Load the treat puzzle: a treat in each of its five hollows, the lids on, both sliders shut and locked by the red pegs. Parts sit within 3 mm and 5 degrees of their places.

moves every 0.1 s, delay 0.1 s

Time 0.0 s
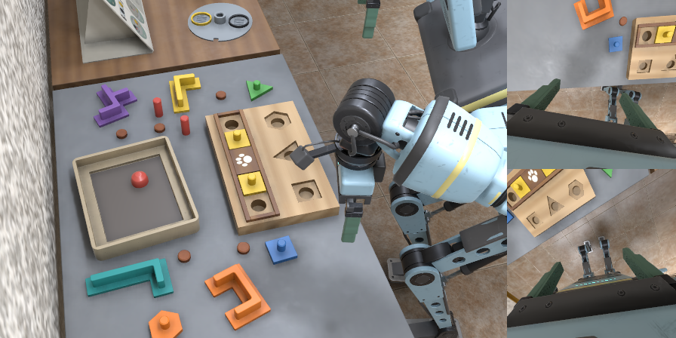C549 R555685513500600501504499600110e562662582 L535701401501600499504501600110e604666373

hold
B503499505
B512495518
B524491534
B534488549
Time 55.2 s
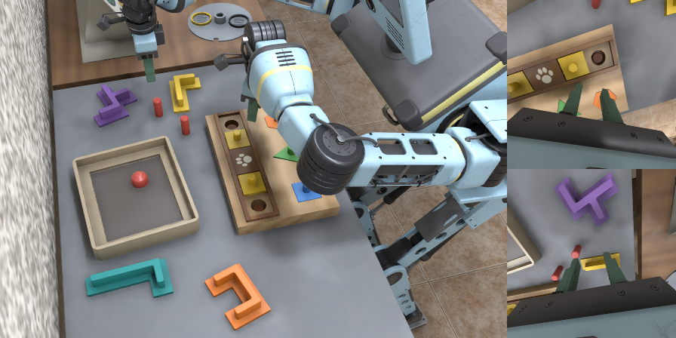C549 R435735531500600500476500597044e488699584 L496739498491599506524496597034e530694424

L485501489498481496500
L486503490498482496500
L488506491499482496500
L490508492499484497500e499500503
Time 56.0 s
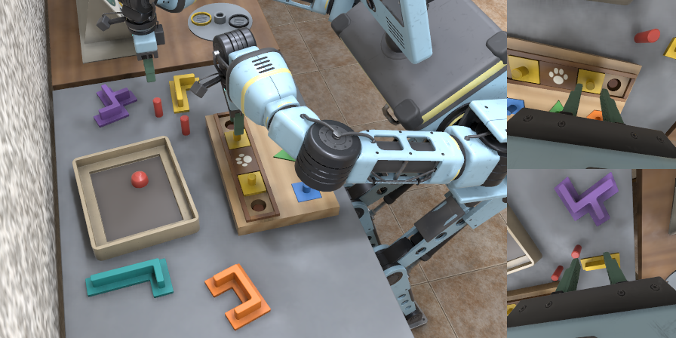C549 R435735531500600500476500597044e488699584 L487743491500600500477500597034e529695426

hold
hold
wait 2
Le498508500
Le497513500
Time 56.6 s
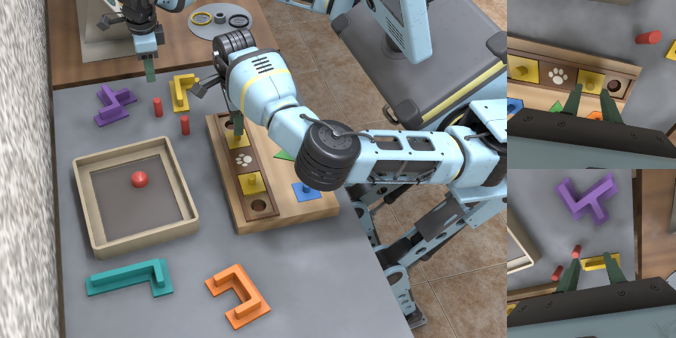C549 R435735531500600500476500597044e488699584 L487743491500600500476500597034e529695426

Re500502501 L500501500500500499500e497515501
L500505500e498513500
Re500496499 L500510500e499509499
L501514499e499510498
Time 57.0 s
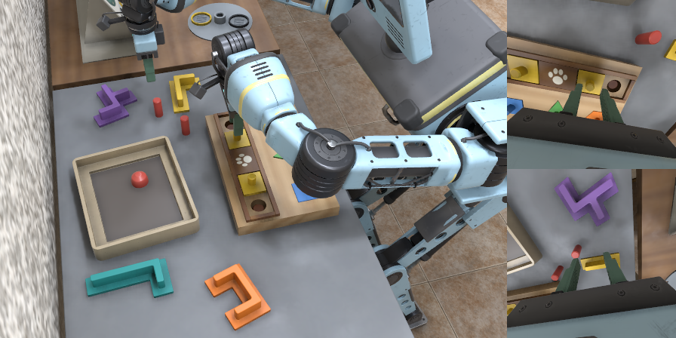C549 R435735531500600500476500597044e488699584 L487744491500600500476500597034e528700427

L500513500e499509499
R500501500 L499512504e499506502
L498508509
L496503516
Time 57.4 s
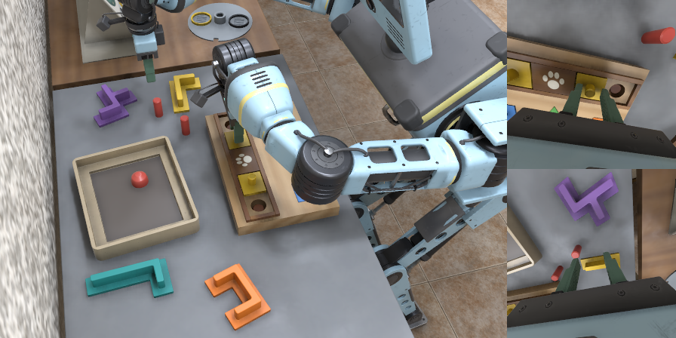C549 R435735531500600500476500597044e488698584 L487749492500600500476500597034e527704427

L494501523
L493500526
L494500524500499500500
L495500518
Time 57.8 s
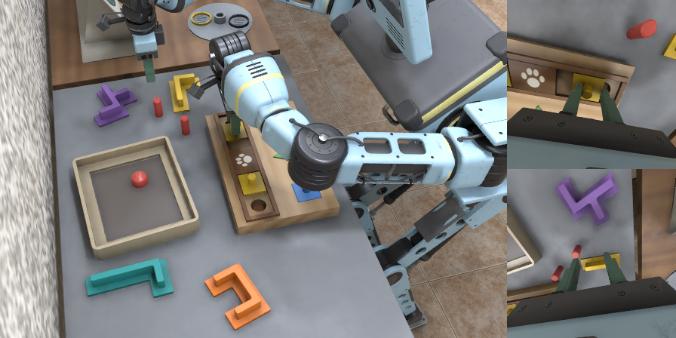C549 R435735531500600500476500597044e488698584 L485750500501600500476500597034e526704436

L497500512
L499500507
hold
L500500499
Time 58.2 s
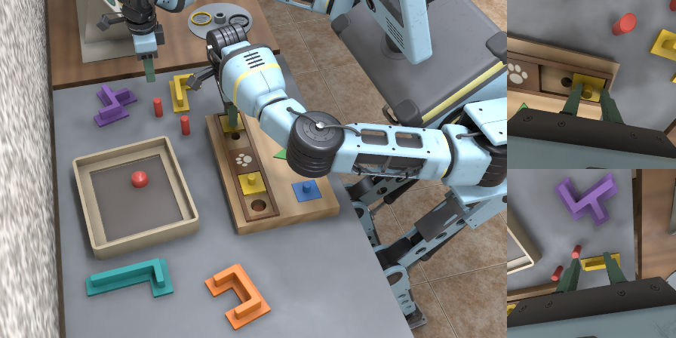C549 R435735531500600500476500597044e488698584 L483750506501600500475500597034e525704442

L500500498
L500500498
hold
hold
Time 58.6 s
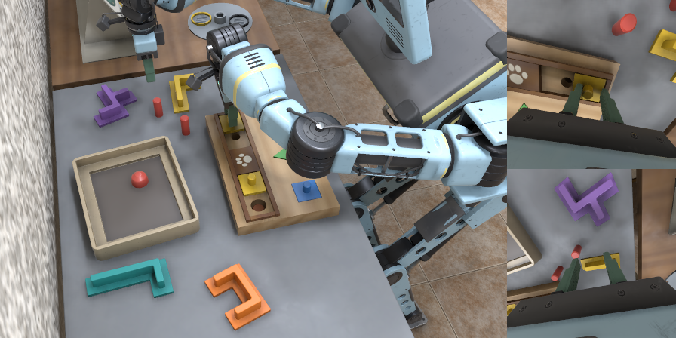C549 R435735531500600500476500597044e488698584 L483750506500600500476500597034e525705442

R505507488 L501492499
R509514477 L502483495
R509518477 L504478483e503486484
R507517483 L507478470
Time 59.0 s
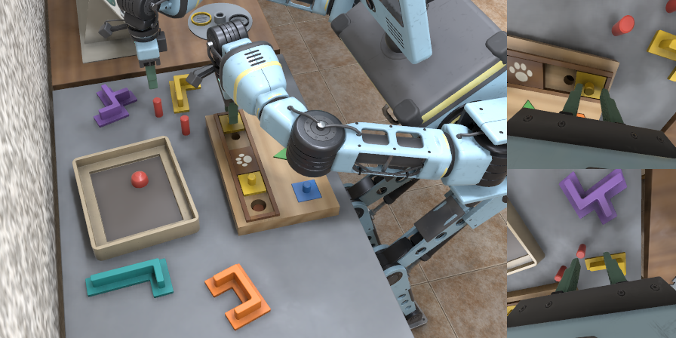C549 R437738526500600500476500597044e487700582 L484747505500600500476500597034e525703441

R504511490 L510482461
L511489457
R500500500 L512494456500501500500
L512497456e514499457
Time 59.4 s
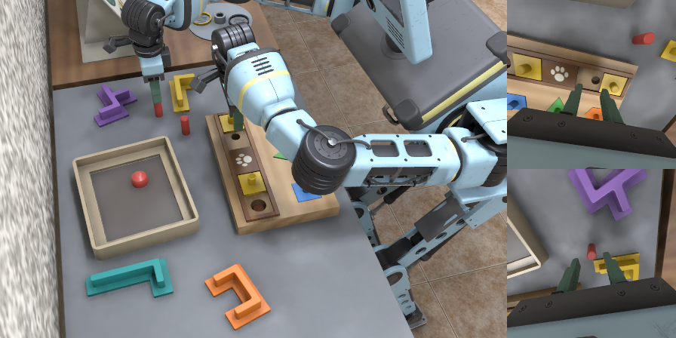C549 R439743521500600500476500597044e486702580 L488739489500600500475500597034e528699425

L512499455
L511500455
L511503457
L511507460
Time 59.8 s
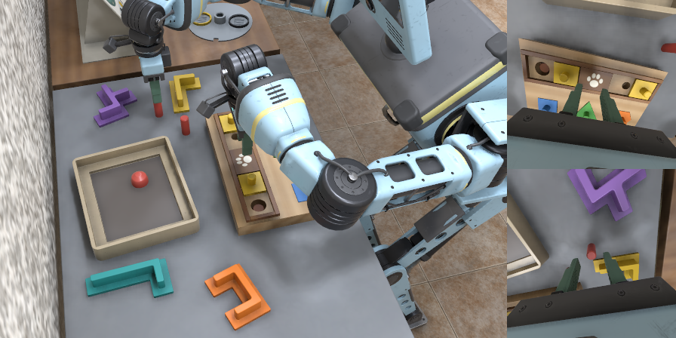C549 R439743521500600500476500597044e486702580 L493738470500600500476500597034e535700407

L508510472
L504510485
L501506494
hold
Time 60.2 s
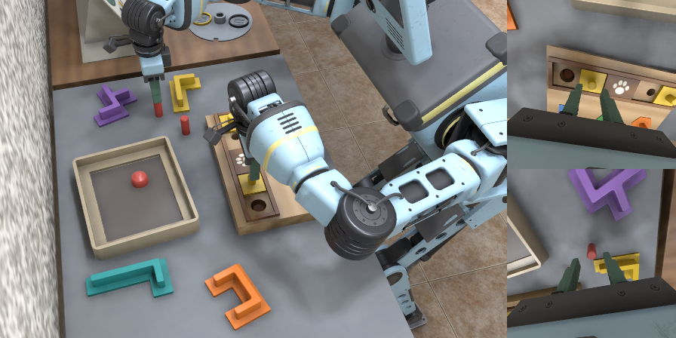C549 R439743521500600500476500597044e486702580 L496742457500600500476500597034e541704396

hold
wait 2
L500506501
L500512502
L500516502e501505498
